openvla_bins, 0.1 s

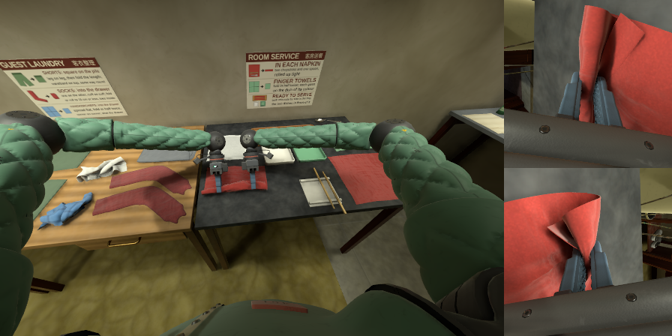R 6 82 759, 7 99 10, 8 9 -99, 8. L -145 94 748, 6 99 10, -8 -10 99, 16. Base. Head -7 46. Camera 1431, 0 -69 -72

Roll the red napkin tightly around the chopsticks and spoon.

128 127 128 120 129 127 17 128 128 128 120 128 126 29 128 128 128 128 128
